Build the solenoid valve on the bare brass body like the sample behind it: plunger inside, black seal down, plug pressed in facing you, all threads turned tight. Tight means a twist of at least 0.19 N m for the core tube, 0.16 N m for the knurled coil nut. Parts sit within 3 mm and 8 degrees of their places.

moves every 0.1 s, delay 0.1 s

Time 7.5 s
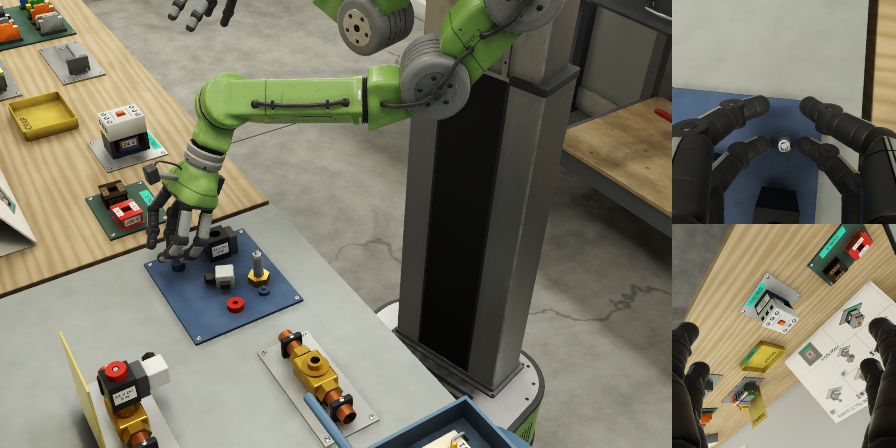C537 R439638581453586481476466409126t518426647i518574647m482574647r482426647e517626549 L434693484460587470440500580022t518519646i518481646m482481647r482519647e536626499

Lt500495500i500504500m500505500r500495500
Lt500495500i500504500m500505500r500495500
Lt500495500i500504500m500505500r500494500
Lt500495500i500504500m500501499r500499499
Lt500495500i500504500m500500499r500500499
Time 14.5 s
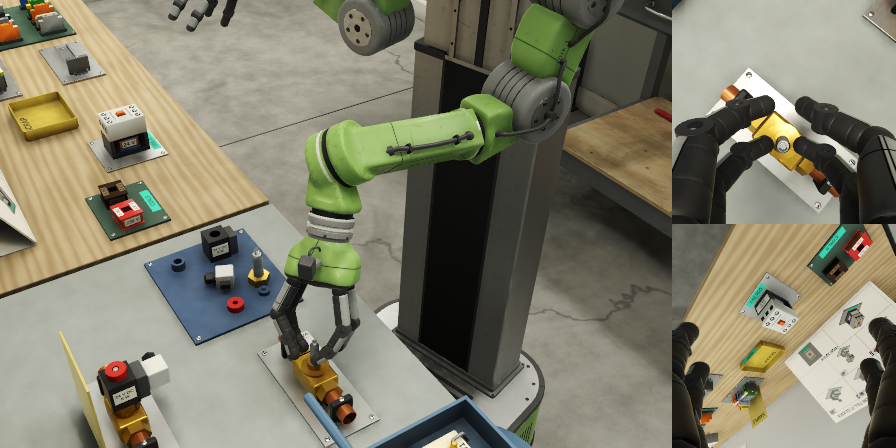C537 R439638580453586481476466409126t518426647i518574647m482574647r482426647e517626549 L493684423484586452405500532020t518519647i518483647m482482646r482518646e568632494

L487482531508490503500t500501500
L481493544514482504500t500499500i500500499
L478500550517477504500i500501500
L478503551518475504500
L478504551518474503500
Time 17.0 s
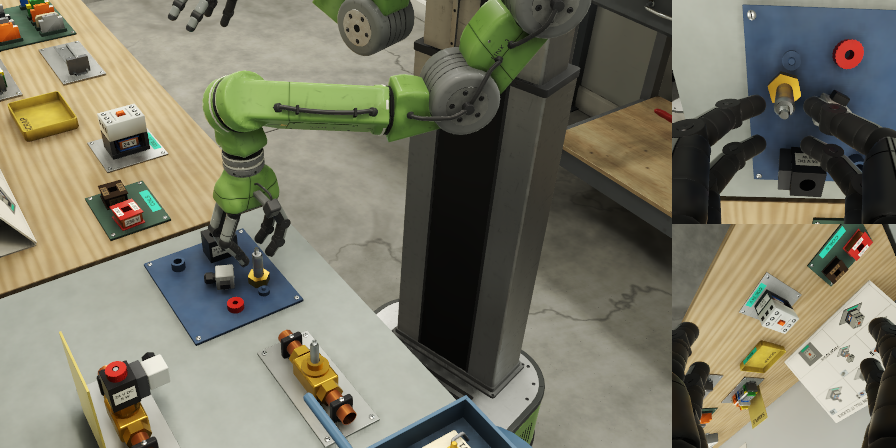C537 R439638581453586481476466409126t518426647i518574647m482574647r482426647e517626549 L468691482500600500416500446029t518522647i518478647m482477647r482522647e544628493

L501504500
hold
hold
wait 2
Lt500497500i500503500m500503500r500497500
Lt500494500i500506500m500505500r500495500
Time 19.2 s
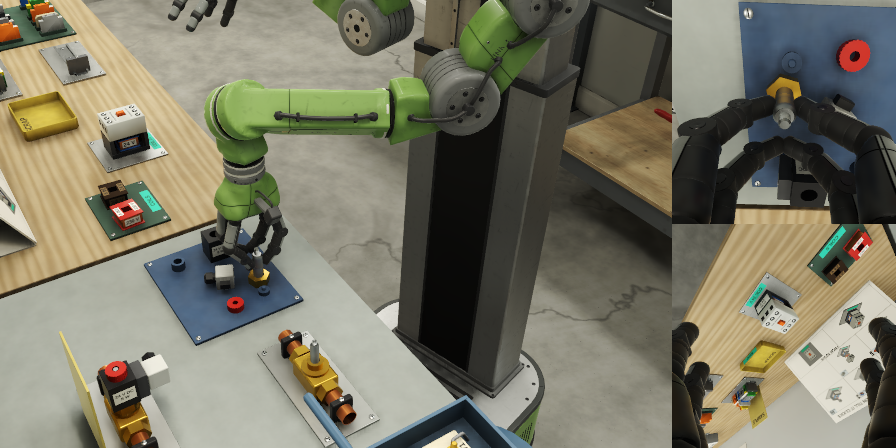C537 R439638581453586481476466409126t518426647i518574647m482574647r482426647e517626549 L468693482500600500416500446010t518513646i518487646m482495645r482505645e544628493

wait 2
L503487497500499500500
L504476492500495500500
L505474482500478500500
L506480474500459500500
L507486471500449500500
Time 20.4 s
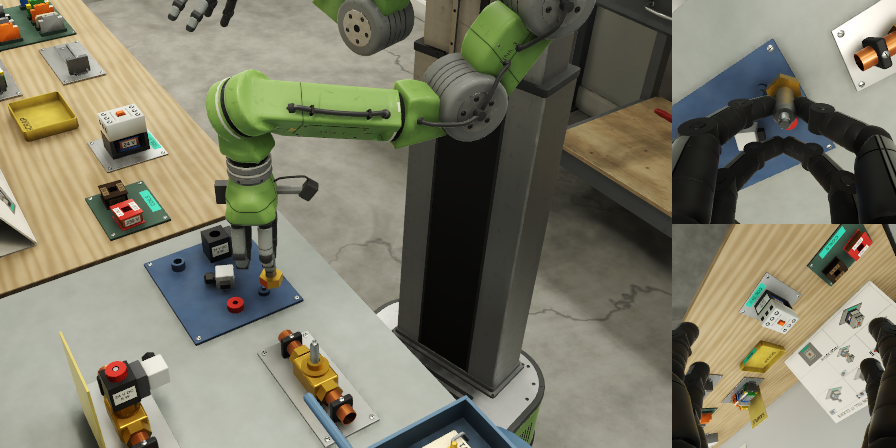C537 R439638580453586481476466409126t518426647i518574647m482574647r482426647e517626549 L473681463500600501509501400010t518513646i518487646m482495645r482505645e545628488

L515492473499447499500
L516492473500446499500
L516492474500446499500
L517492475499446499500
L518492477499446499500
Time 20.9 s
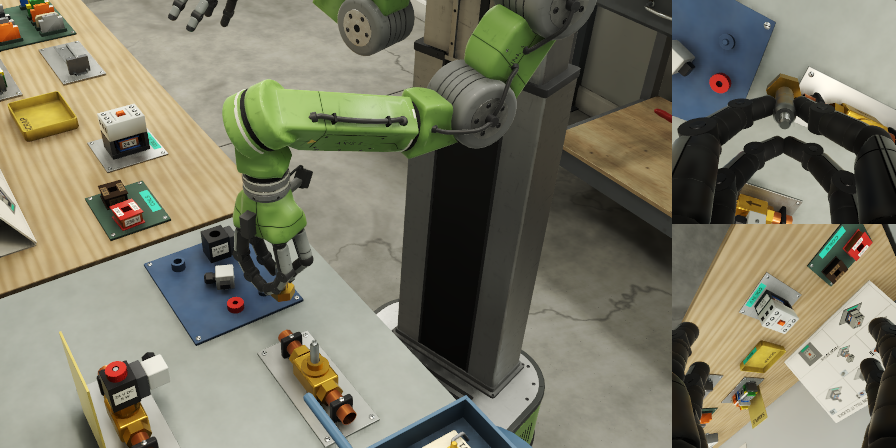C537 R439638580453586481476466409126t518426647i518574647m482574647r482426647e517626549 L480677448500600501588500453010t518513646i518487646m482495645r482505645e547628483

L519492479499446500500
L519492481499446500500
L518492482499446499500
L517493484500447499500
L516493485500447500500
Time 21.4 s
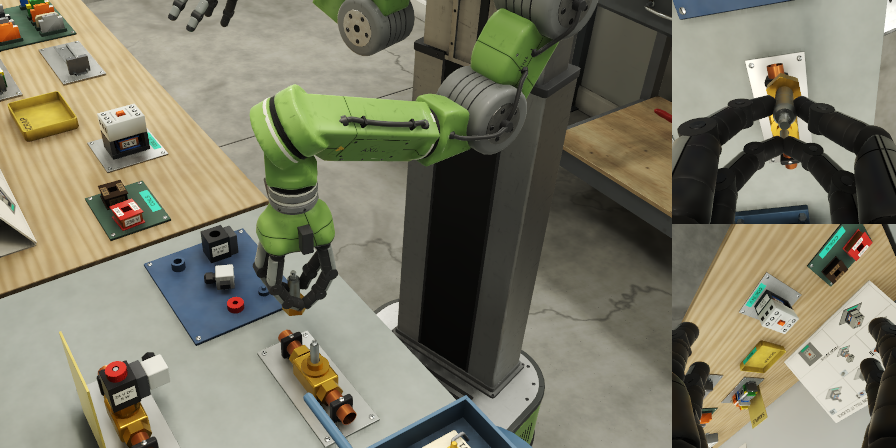C537 R439638580453586481476466409126t518426647i518574647m482574647r482426647e517626549 L489673437501600500588499547010t518513646i518487646m482495645r482505645e550629481

L515492484499446500500
L515493483499449499500
L513497482499465499500
L511501483500482500500
L506502490500493500500
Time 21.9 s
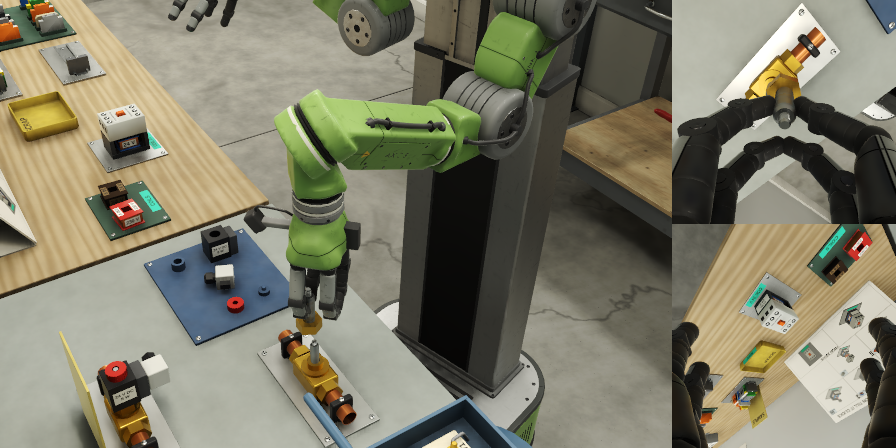C537 R439638580453586481476466409126t518426647i518574647m482574647r482426647e517626549 L497670428501600500520500598010t518513646i518487646m482495645r482505645e551629478

L503501496
hold
hold
hold
L500499501
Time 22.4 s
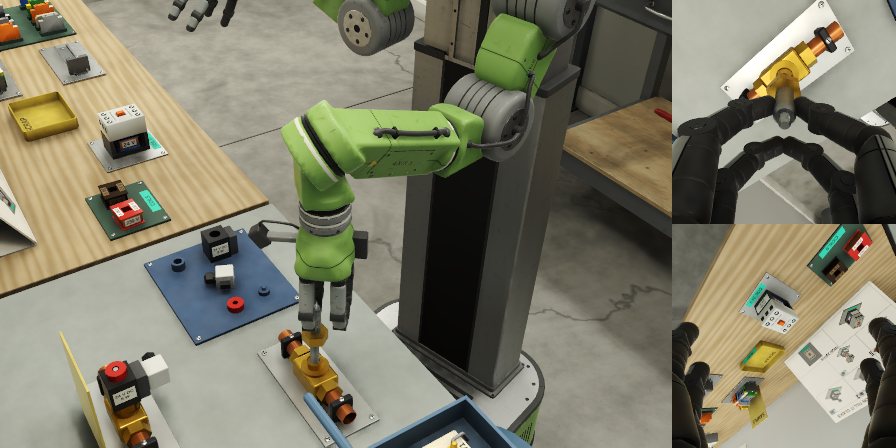C537 R439638580453586481476466409126t518426647i518574647m482574647r482426647e517626549 L499671425501600500514499599010t518513646i518487646m482495645r482505645e551629476

L500501501
L499506501
L500511501
L501515501
L501516501
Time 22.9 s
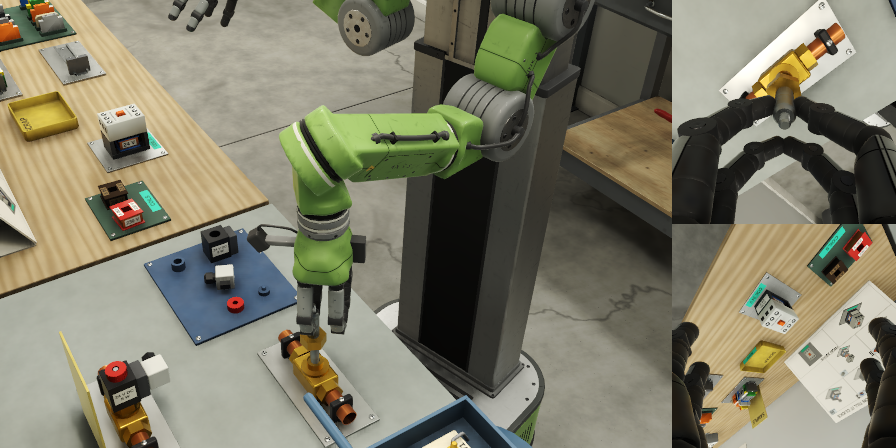C537 R439638580453586481476466409126t518426647i518574647m482574647r482426647e517626549 L498673425501600500514500599010t518513646i518487646m482495645r482505645e551629477

L501516501
L501514501
L501512501
L500508501
hold
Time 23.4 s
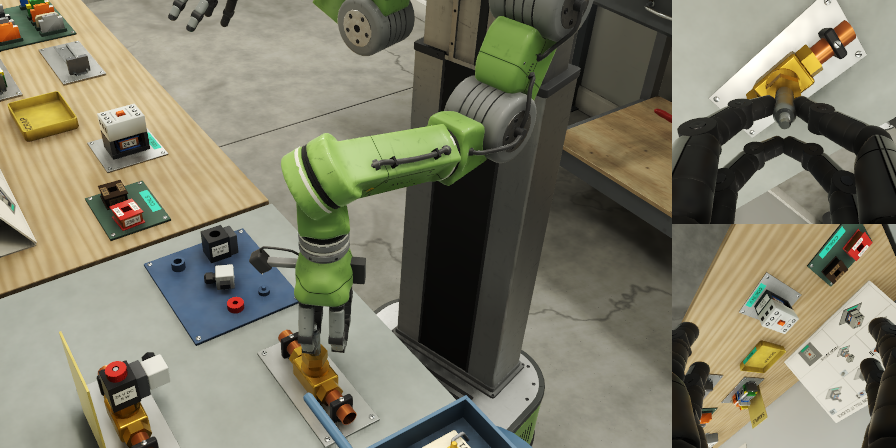C537 R439638580453586481476466409126t518426647i518574647m482574647r482426647e517626549 L498682425501600500514499599010t518513646i518487646m482495645r482505645e553630478

hold
hold
L500499499500514500500
L499499497500529500500
L497499495500543501500
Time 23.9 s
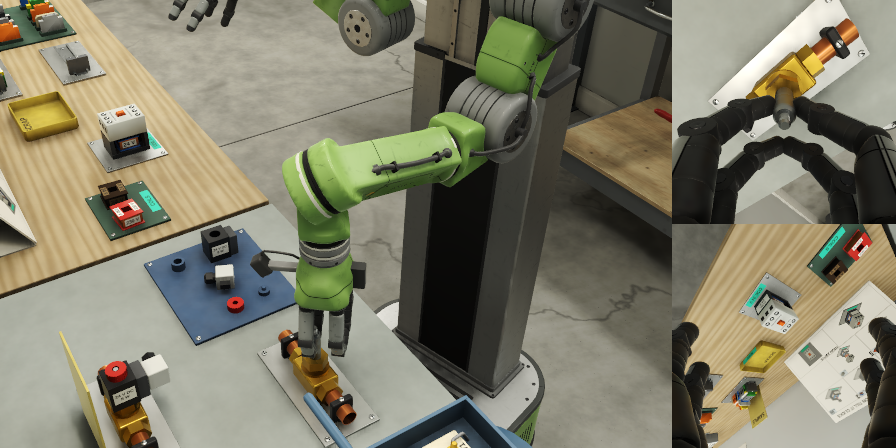C537 R440638580453586481476466409126t518426647i518574647m482574647r482426647e517626549 L498683425501600500521500598010t518513646i518487646m482495645r482505645e553630478

L496499494500553501500
L495499495499558500500
L493499496499559500500
L492499498500559500500
L492499499500559500500
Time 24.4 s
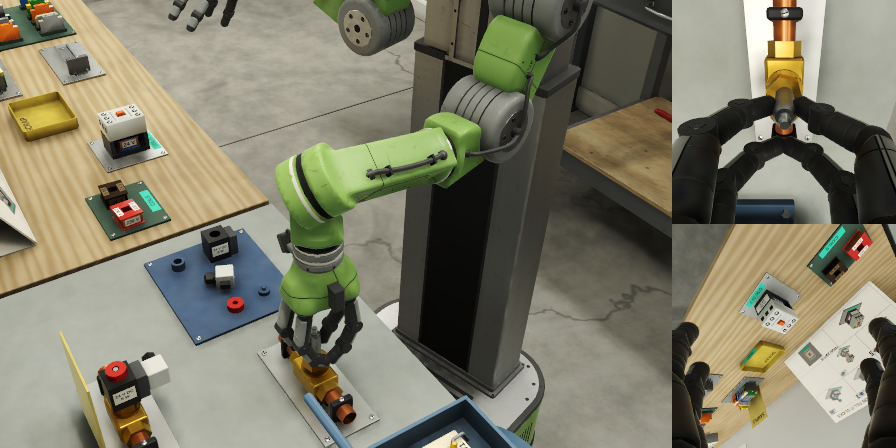C537 R440638580453586481476466409126t518426647i518574647m482574647r482426647e517626549 L496683422501600499586500552010t519513646i518487646m482495645r482505645e551629476

L492499501500558500500
L492499503500558501500
L493499505500559501500
L494499506500559500500
L495499507500558500500
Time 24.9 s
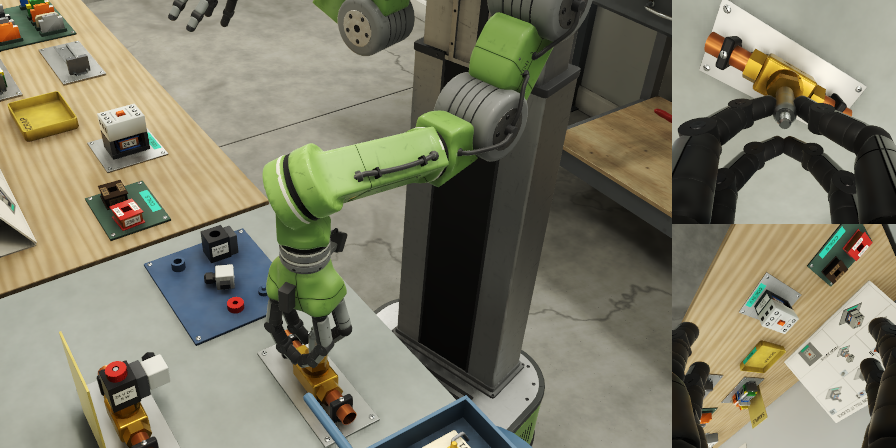C537 R439638580453586481476466409126t518426647i518574647m482574647r482426647e517626549 L492683422499600499581500441010t519513646i518487646m482495645r482505645e549628475

L496499508500558500500e498502502
L498499508500559500500e500503503
L500499509500559500500e501502503
L502499509500558500500e503500504
L503499508499558500500e504501505
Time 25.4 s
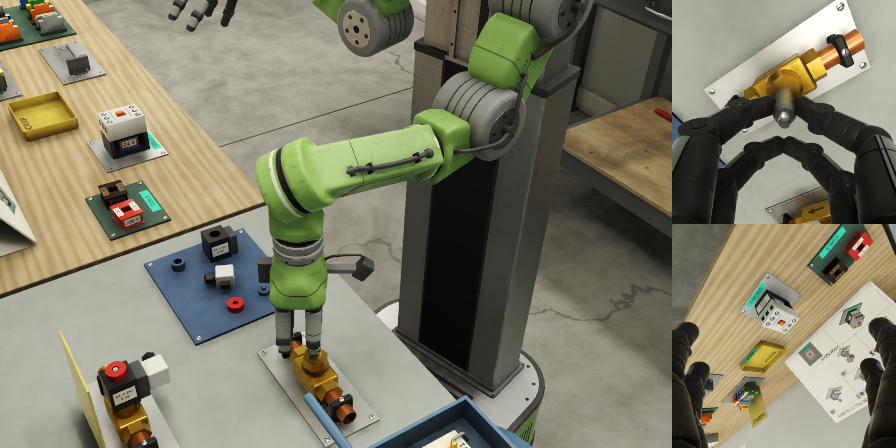C537 R439638581453586481476466409126t518426647i518574647m482574647r482426647e516626549 L490683426499600500488500401010t519513646i518487646m482495645r482505645e548628476

L505499507499559500500e504501505
L506499506500559500500e505502504
L507499505500559500500
L508499503500559500500
L509499501500559500500
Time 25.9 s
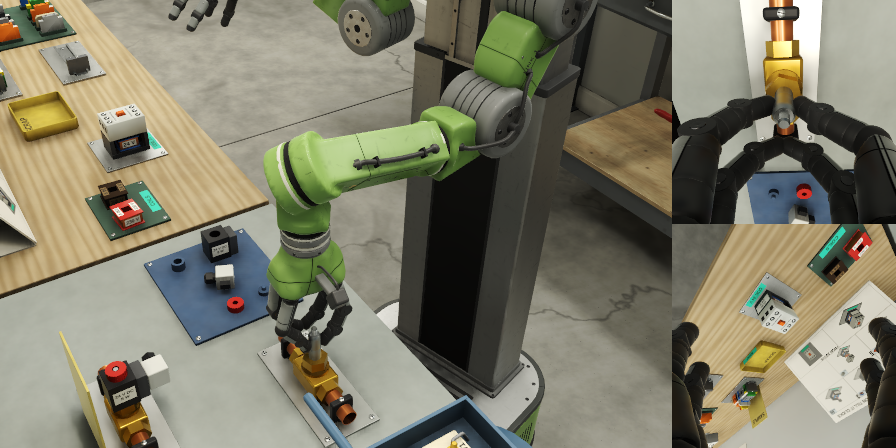C537 R440638580453586481476466409126t518426647i518574647m482574647r482426647e517626549 L492683430500600500408500461010t519513646i518487646m482495645r482505645e551629479

L509500500500559500500
L508500498499559501500
L507499497499559501500
L507499495500558500500
L505499494500555500500
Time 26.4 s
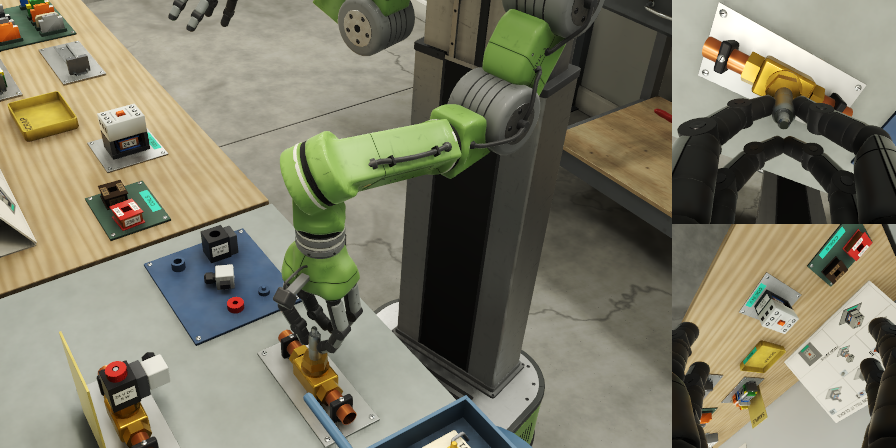C537 R440638580453586481476466409126t518426647i518574647m482574647r482426647e517626549 L497683429499600500421500562010t519512646i518486646m482495645r482505645e554629481

L503499496500535500500
L501499499500514500500
hold
hold
Lt500489495i500518492m500515492r500485492
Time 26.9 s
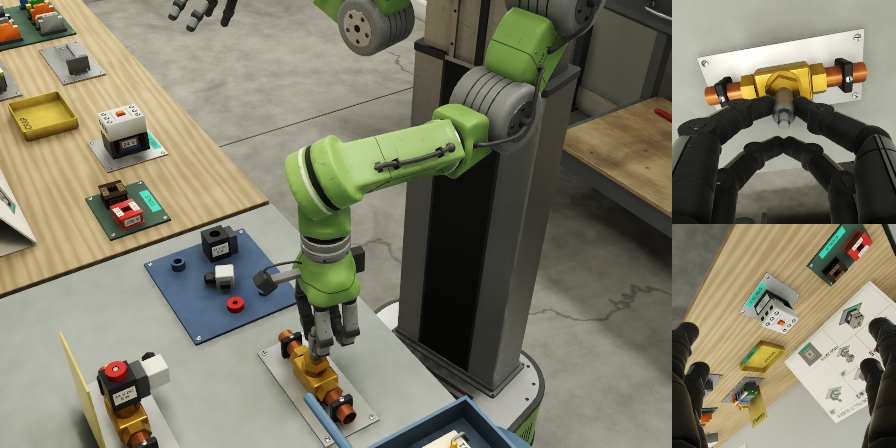C537 R439638580453586481476466409126t518426647i518574647m482574647r482426647e517626549 L498683427500600500463500593010t519512646i518486646m482495645r482505645e554628480

L500500501500499500500t500496499i500506498m500505498r500495498
L500500501500498500500t500501500i500499500m500499500r500501500
L500500502500496500500t500501500i500499500m500499500r500501500
L500500503500489500500t500502500i500499500m500499500r500502500
L499501504500479500500t500502500i500498500m500498500r500502500
L497502505500462500500t500506500i500495500m500493500r500507500
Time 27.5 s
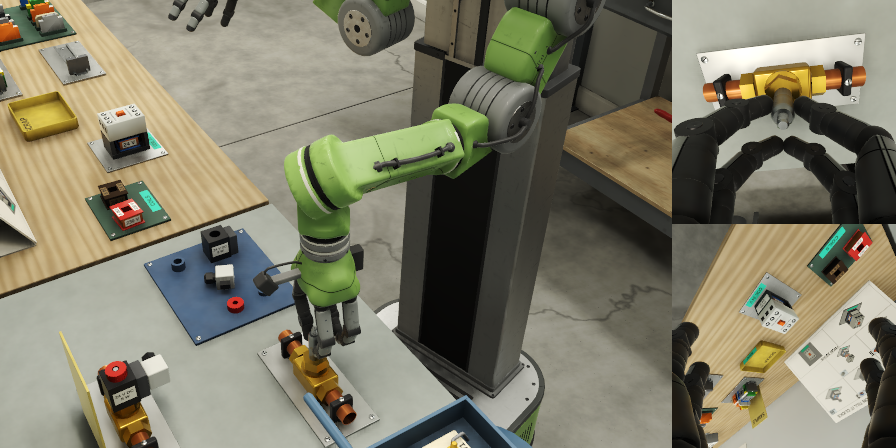C537 R439638580453586481476466409126t518426647i518574647m482574647r482426647e517626549 L498683428500600500459500591014t518514646i518484647m482493646r482507646e554628480

L495502506499448500500t500511500i500488499m500484500r500515500
L494502505499440500500t500512500i500487500m500482501r500518501
L493503504500439501500t500508500i500492500m500486501
L492503502500439501500i500497500
L492503500500439500500m500496500r500504500
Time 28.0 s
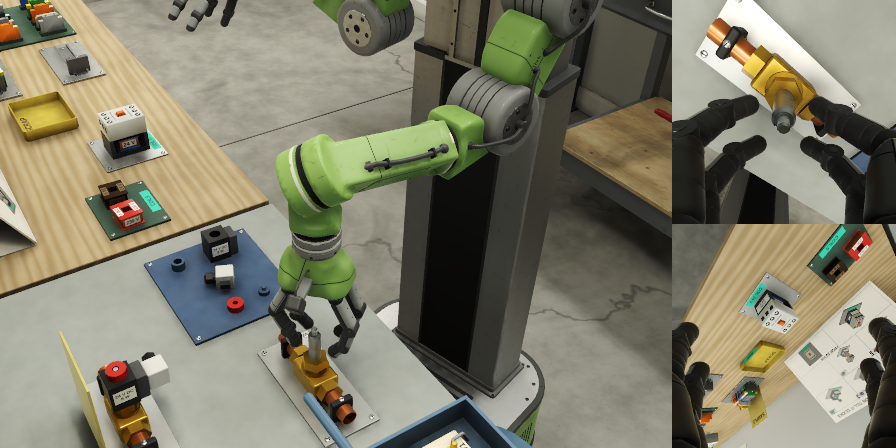C537 R439638581453586481476466409126t518426647i518574647m482574647r482426647e517626549 L495685430500600500402500521040t518527647i518472647m482476646r482524646e553629480

L492503498500439500500
L493503496500438500500
L494502495500438500500
L495502494500439501500
L497503492500439501500
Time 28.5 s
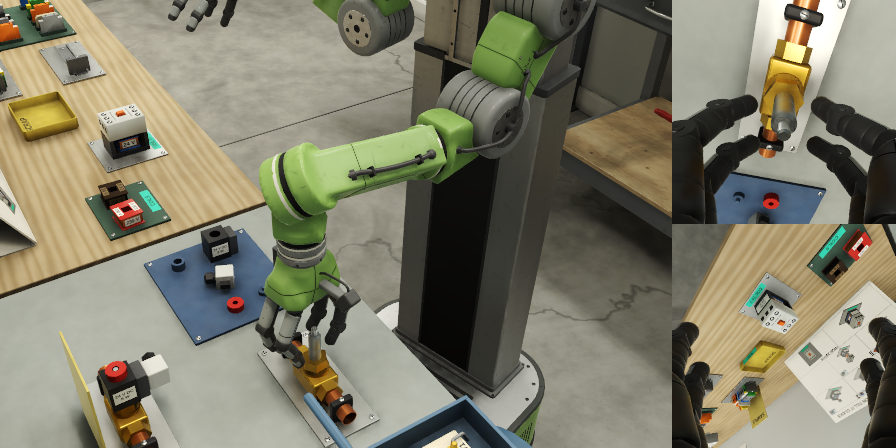C537 R439638580453586481476466409126t518426647i518574647m482574647r482426647e517626549 L491686429500600500429500429040t518528647i518472647m482472647r482528647e550629478

L499503491500439500500
L501503491500439500500
L503503492500439500500
L505502493500439500500
L507502493500438500500
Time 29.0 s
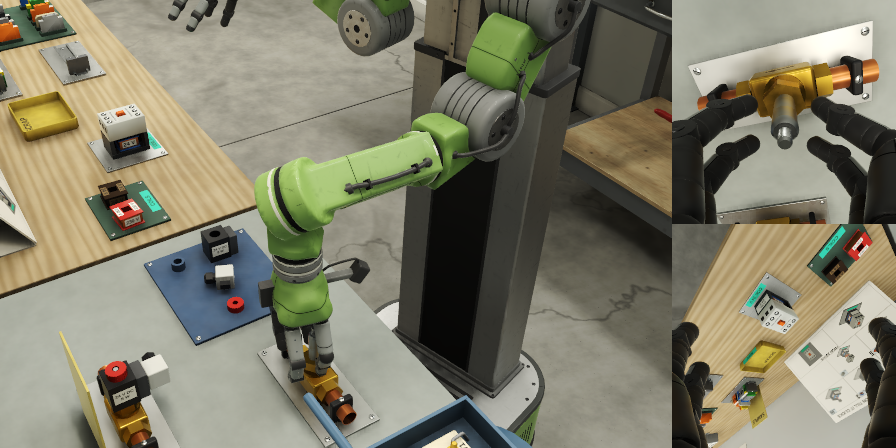C537 R439638580453586481476466409126t518426647i518574647m482574647r482426647e517626549 L490688424500600500541500409040t518528647i518472647m482472647r482528647e548628475

L508502495500438500500
L509503497500439500500
L509503499499439500500
L509503500499443500500
L507501501500464501500
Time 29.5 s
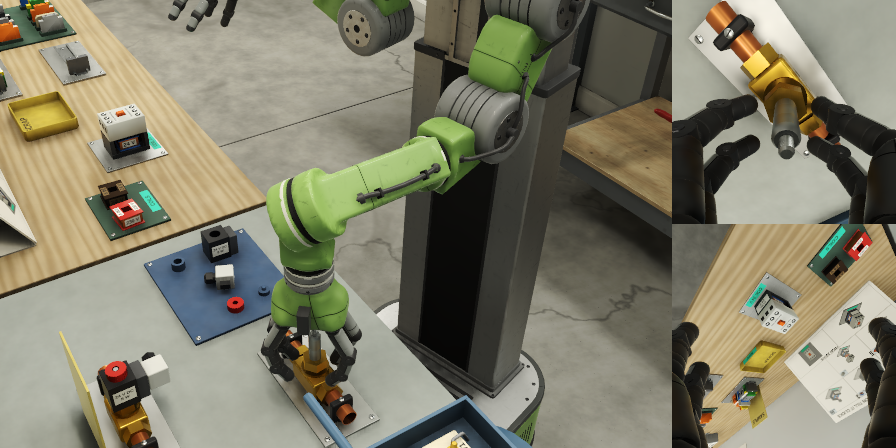C537 R439638580453586481476466409126t518426647i518574647m482574647r482426647e517626549 L494690421500600500600500497040t518528647i518472647m482472647r482528647e549629475

L503500501500486501500
hold
hold
L500500500500501500500t500497500i500503500m500503500r500497500
Lt500492500i500508500m500508500r500492500
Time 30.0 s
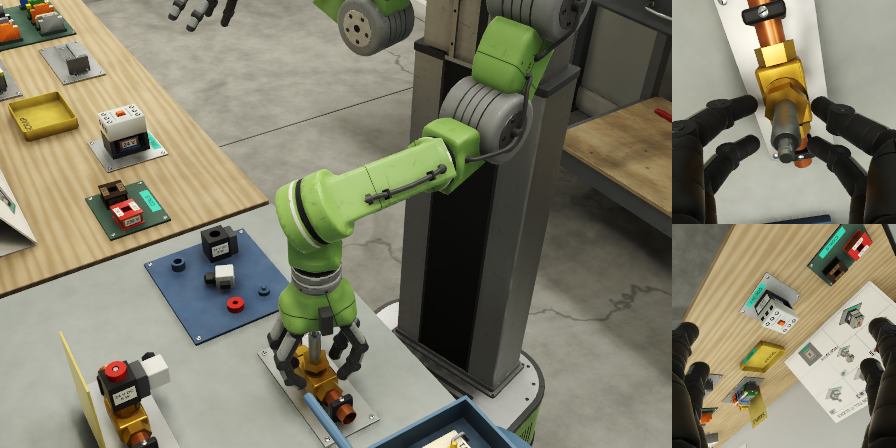C537 R439638580453586481476466409126t518426647i518574647m482574647r482426647e517626549 L495691421499600499596501529040t518528647i518472647m482472647r482528647e551629476

L501499501500502500500t500496499i500506499m500506499r500494499
L501499501500504500500t500482493i500527490m500527490r500474490
L499499500500509500500t500468483i500543474m500543474r500457474
L497499500500518500500t500459474i500553458m500550460r500450460
L495499500500535500500t500461475i500551460m500535472r500465472
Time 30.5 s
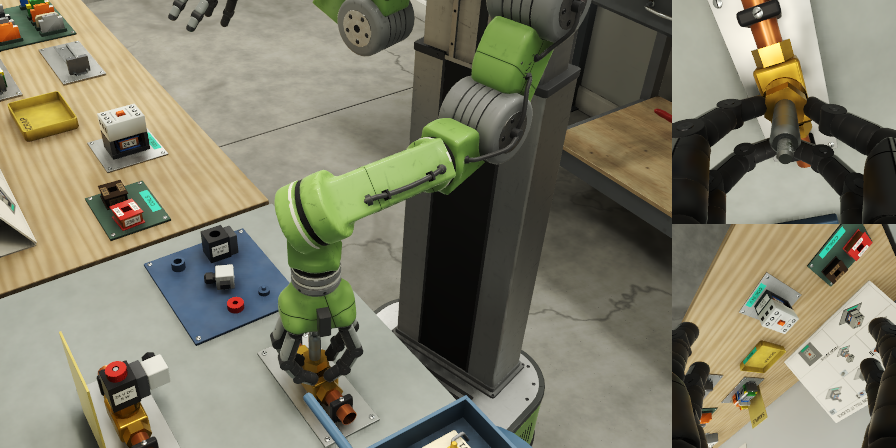C537 R439638580453586481476466409126t518426647i518574647m482574647r482426647e517626549 L495691421500600500597501525025t518521645i518480645m482489642r482511642e551629475

L493499501500550500500t500459474i500553459m500536472r500464472
L492498503500557500500r500464473
L492498505500559500500r500464472
L494499506501559500500m500536471
L495499507501560500500
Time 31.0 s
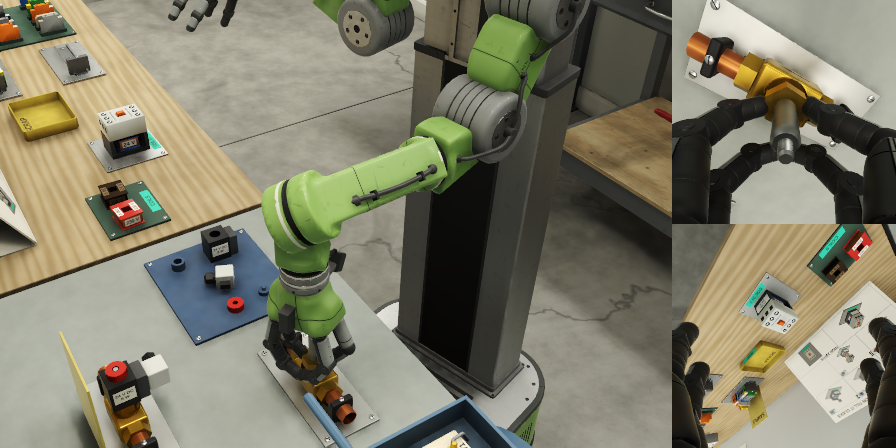C537 R439638580453586481476466409126t518426647i518574647m482574647r482426647e517626549 L491691422500600500581500441023t519520644i518481645m482495639r482504639e548628475

L497499508500559500500
L499498509500559501500
L501498509500559501500
L502499509500560500500
L504499508500560500500
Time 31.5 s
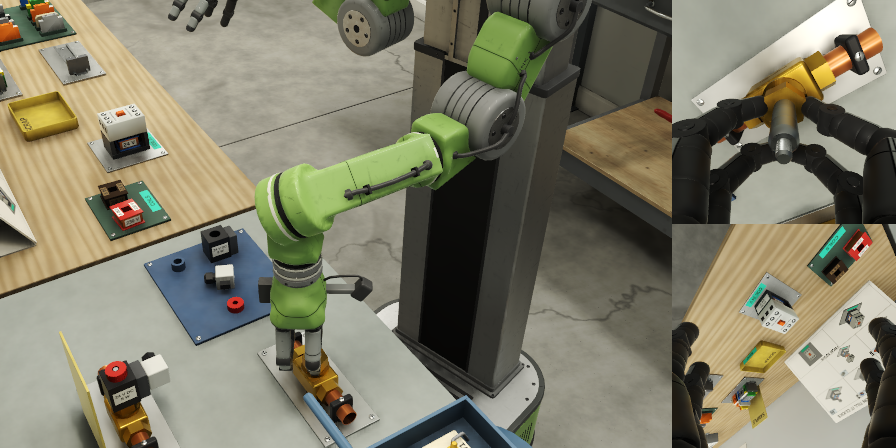C537 R439638580453586481476466409126t518426647i518574647m482574647r482426647e517626549 L490691426500600501487501401023t519519644i518481645m482495639r482504639e548628476

L506499508500559500500
L507499506500559500500e506505505
Re501499500 L509499505500560500500e506505505
L509498503500559500500e507503504
L510499501500559500500e506500503
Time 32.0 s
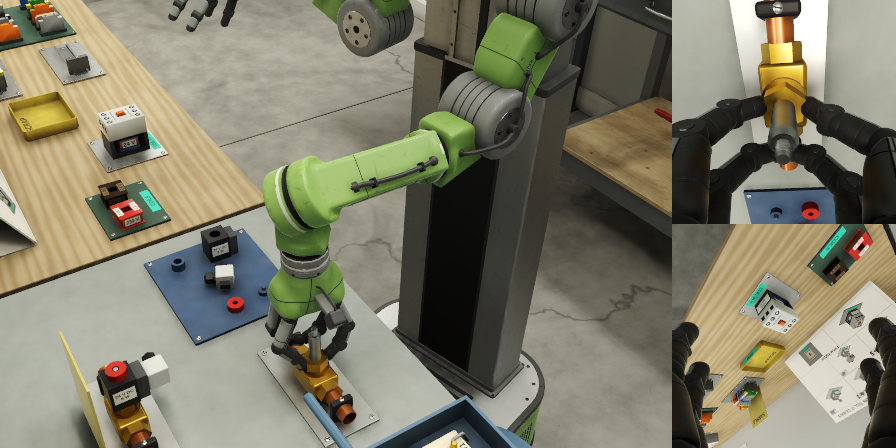C537 R439638581453586481476466409126t518426647i518574647m482574647r482426647e516626549 L492691430501600500407501464023t519519644i518480645m482495639r482504639e551630479

L510499499500559501500e505500502
L509499497500560501500e505501501
L508499495500560500500
L507498494500559500500
L505499492500559500500
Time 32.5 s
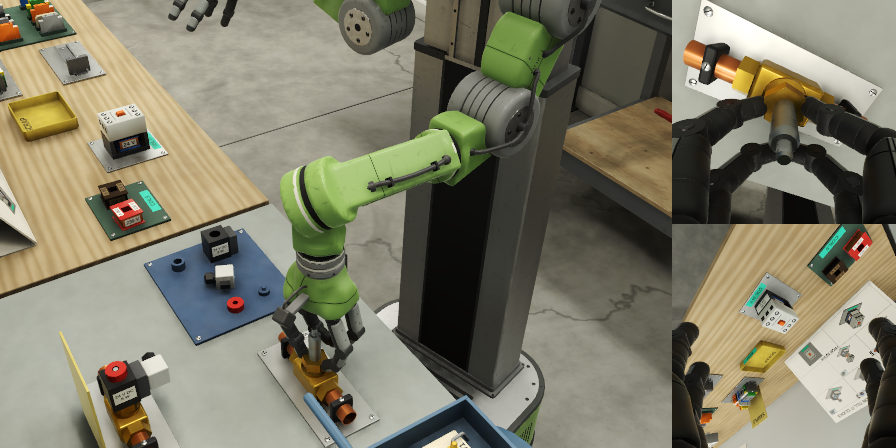C537 R439638581453586481476466409126t518426647i518574647m482574647r482426647e517625549 L497691429500600500424500565023t519519644i518480645m482495639r482504639e554630480

L504499492500556501500
L502498495500536501500
L501499498500514500500
hold
hold
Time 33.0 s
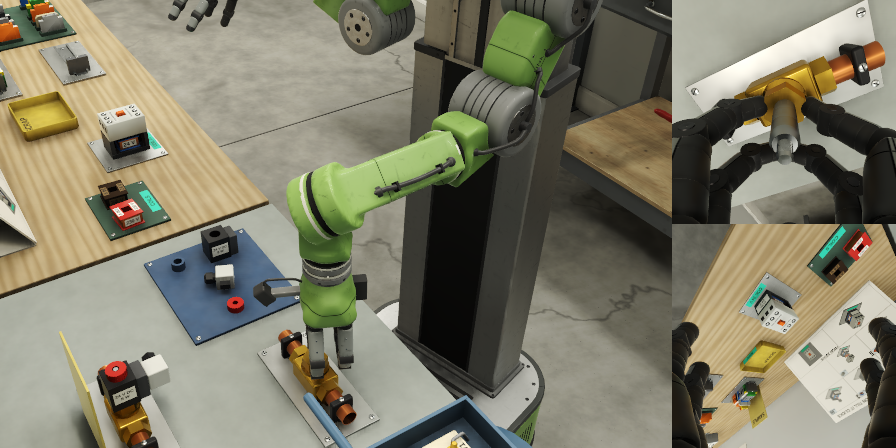C537 R439638580453586481476466409126t518426647i518574647m482574647r482426647e517625549 L499691426500600500489500599023t519519644i518481645m482495639r482504639e554629479

L500498500500498500500t499468483i501544472m500529479r500471479
L500498501500496500500t500488496i500518494m500511495r500489495
L500499502500488501500t500501500i500500501m500500501r500500501
L500499503500478501500t501501500i500499500m500499500r500501500
L499499506500463500500t500501499i500499499m500499499r500501499
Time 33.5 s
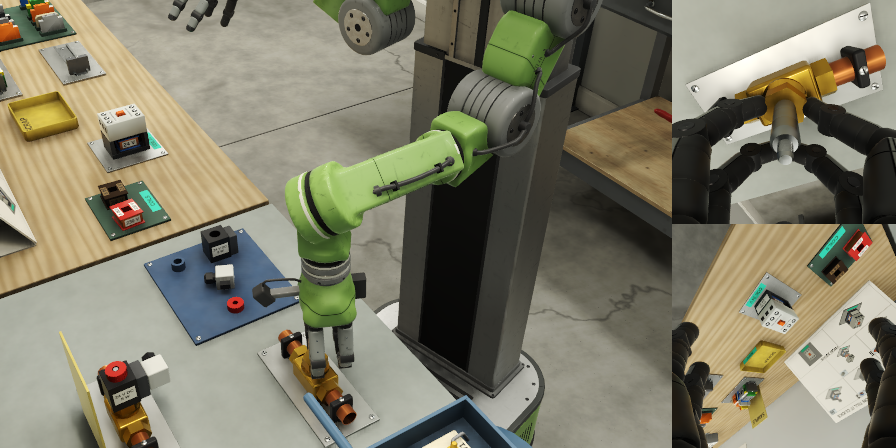C537 R439638580453586481476466409126t518426647i518574647m482574647r482426647e517625549 L498691426500600500482500598025t518521645i518480646m482494641r482506641e554629480

L497500508500450500500t500500499i500498499m500499499r500501499
L495500507500443500500t500504500i500495500m500493501r500507501
L494499506500441500500t500506501i500493501m500486504r500515504
L493499504501441500500t500507501i500493501m500484505r500516505
L492499503500442500500t500504501i500496501m500486504r500514504
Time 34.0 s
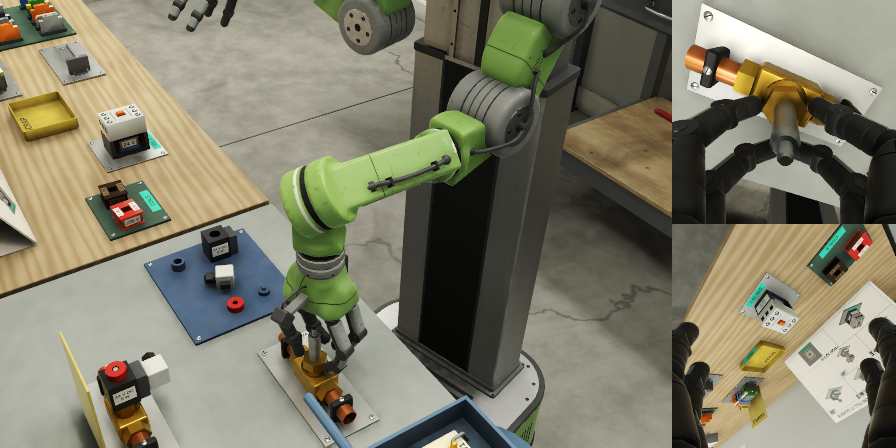C537 R439638580453586481476466409126t518426647i518574647m482574647r482426647e517625549 L496691429500600500413500550036t519526645i518475646m482487642r482513642e554630480

L492500502500442500500t500500501i500500501
L492499500500442500500t500498500m500495501r500505501
L493499497500441500500t500498500i500501500r500503501
L494499496500441500500m500498501
L495499494500442500500
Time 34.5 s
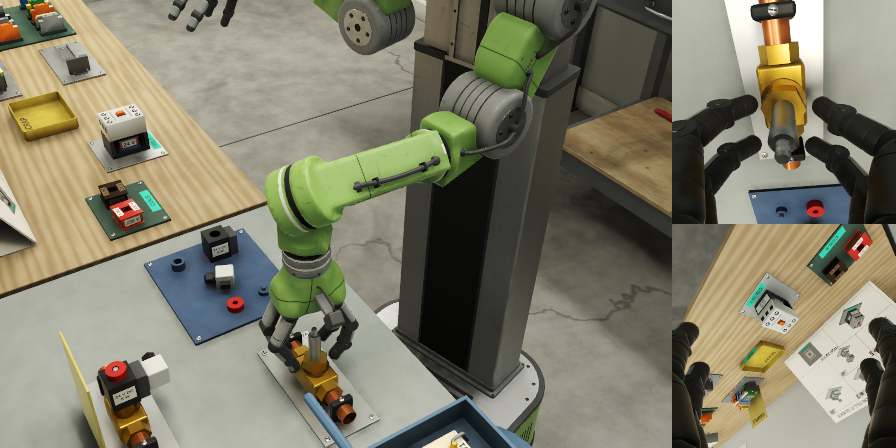C537 R439638580453586481476466409126t518426647i518574647m482574647r482426647e517625549 L492691430500600501409500458041t519529646i518472647m482474646r482526646e551629479

L496499493500442500500
L497499492500442500500
L499500492500442500500
L501499492500441500500
L504499492500442500500
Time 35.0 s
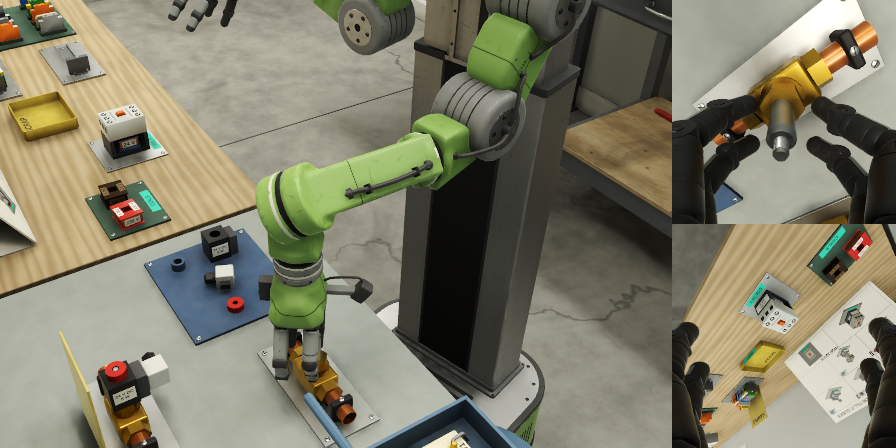C537 R439638580453586481476466409126t518426647i518574647m482574647r482426647e517625549 L490691425499600500502500400041t519528646i518472647m482472647r482528646e548628476

L505499493500442500500
L506499494500442499500
L508499495500442499500
L508500496500446500500
L506500499500465500500
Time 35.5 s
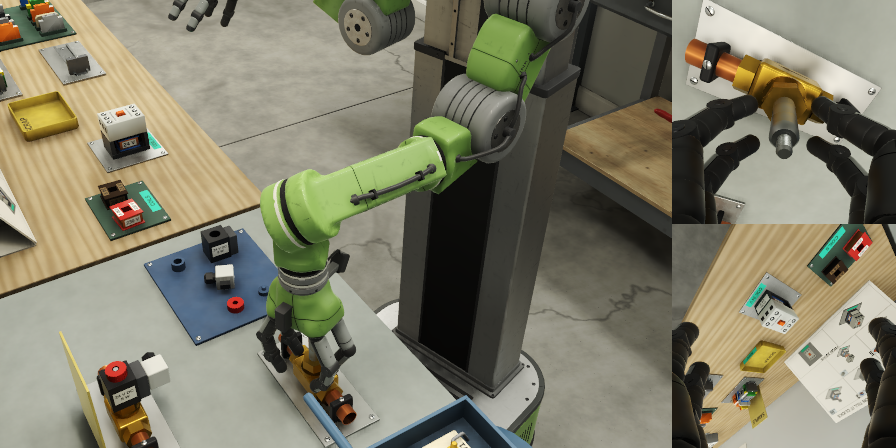C537 R439638580453586481476466409126t518426647i518574647m482574647r482426647e517625549 L492690421500600500588500453041t519528646i518472647m482472647r482528646e548628474

L503499500500486500500
hold
hold
L500499501500501500500t500498500i500503500m500503500r500498500
L500499501500502500500t500492500i500508500m500509500r500492500
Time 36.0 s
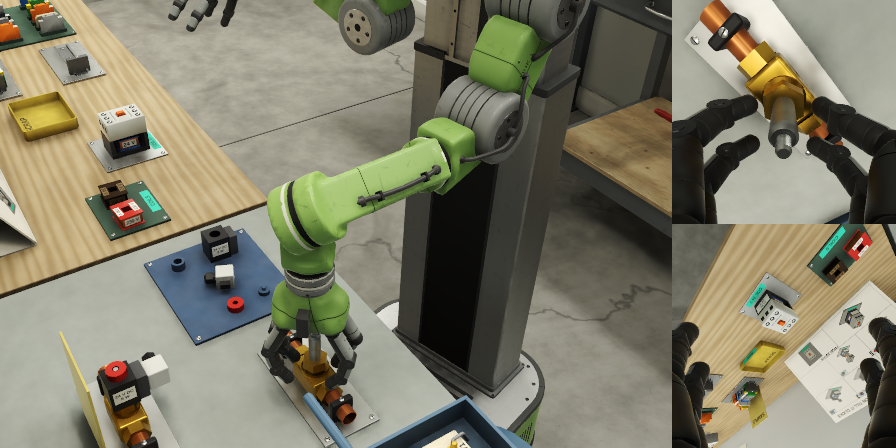C537 R439638580453586481476466409126t518426647i518574647m482574647r482426647e517625549 L493691421500600500598500483040t519528646i518472647m482472647r482528646e549629474

Lt500494500i500505500m500505500r500495500
L500500501500503500500t500489497i500517495m500517495r500483495
L499500501500509500500t500499500i500502500m500502500r500499500
L498499501500518500500t500501501i500499501m500503501r500497501
L496499503500535501500t500485495i500522492m500517493r500484494
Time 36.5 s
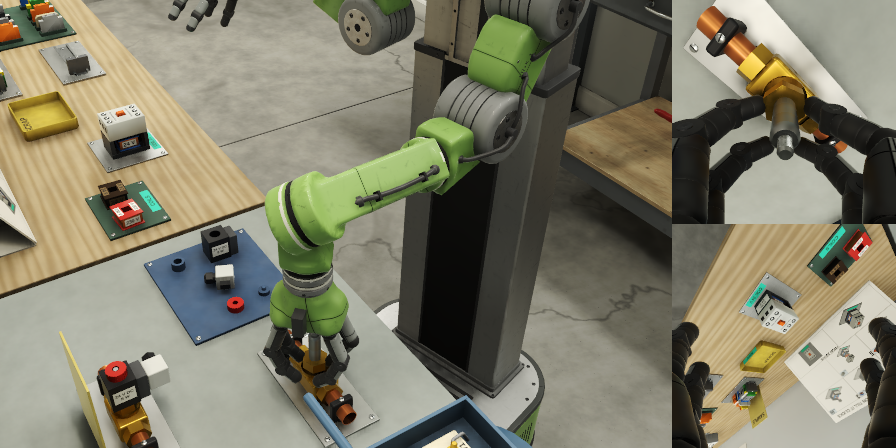C537 R439638580453586481476466409126t518426647i518574647m482574647r482426647e517625549 L493691421500600500597500476027t519521646i518479646m482485644r482516644e549628474

L494500505500550501500t500468484i500544474m500540475r500460476
L494500507500557500500t500458472i500556455m500549457r500451458
L495500509499558500500t500461475i500553459m500536470r500463470
L497499510500559500500t500461477i500552461m500535473r500464472
L499499510500558500500t499463478i500552463m500534475r500465474
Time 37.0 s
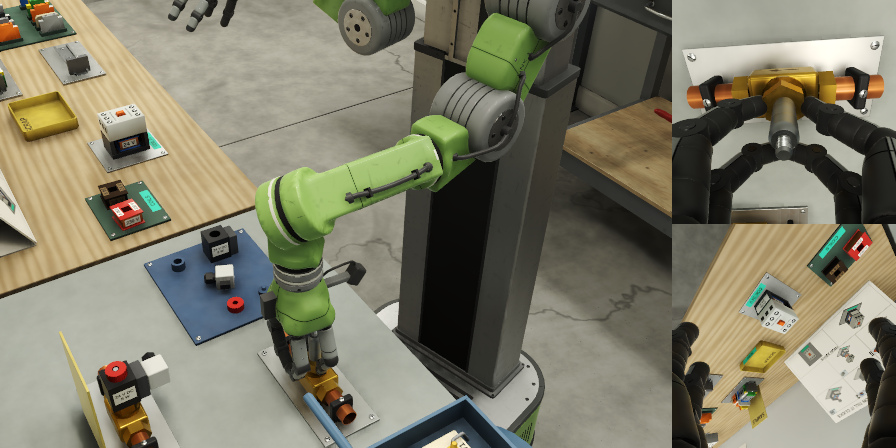C537 R439638580453586481476466409126t518426647i518574647m482574647r482426647e517625549 L490691424500600500536500407023t519519645i518480646m482496640r482505640e548628475

L501499510500558500500i500551463
L503499510500559500500t500464479i500551465m500533475r500466475
L505499509500559500500i500550466m500533476r500467476
L506499508500559501500t501465481i500549467m500532477r500468477
L508500506500559501500t500466481i500548468m500531478e507505506
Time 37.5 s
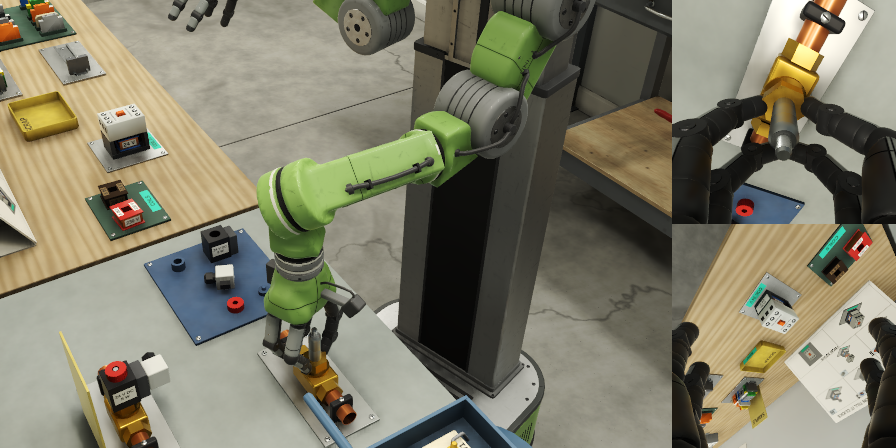C537 R439638580453586481476466409126t518426647i518574647m482574647r482426647e517625549 L490691429500600500436500423023t519519645i518480646m482496641r482505641e549628478

L509500504500558500500t499467482i500547469m500530478r500469478e507505505
L509500502500558500500i500547470m500529479r500470479e506503504
L509500500500559500500e506501503
L509500499500559500500t501468483i500546471m500529480e506500503
L509500497500559501500e505500502
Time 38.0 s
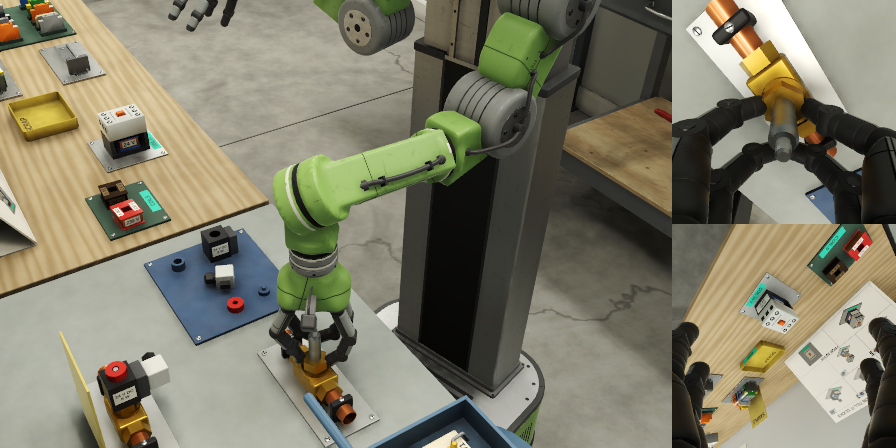C537 R439638581453586481476466409126t518426647i518574647m482574647r482426647e517626549 L495691430500600500402500518023t518519645i518480646m482496641r482505641e553630480

L508500495500559501500e504500500
L506500493500559500500e502500499
L504500492499559500500t499468483r500471480
L503500492500555500500
L501500495500535500500
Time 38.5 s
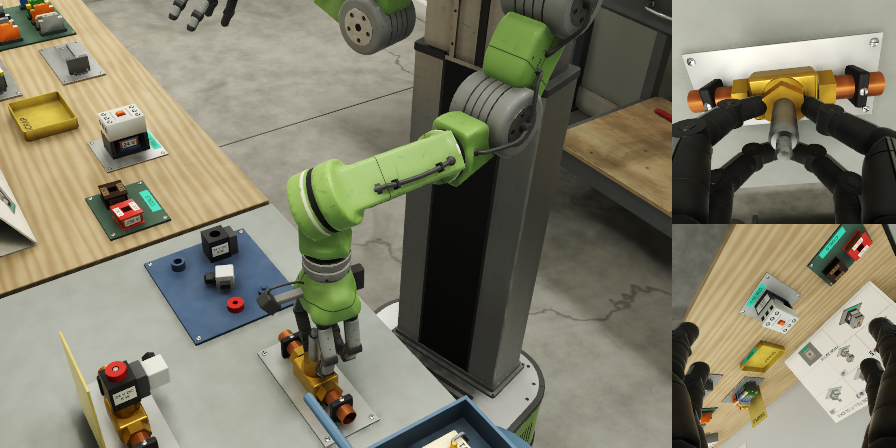C537 R440638581453586481476466409126t518426647i518574647m482574647r482426647e517625549 L499691427500600500467500594023t518519645i518480646m482496641r482505641e555630480

L500500498500514500500
hold
hold
L499500500500498500500t501475489i500537481m500522486r500477486
L499500501500496500500t500491497i500514496m500508496r500491496
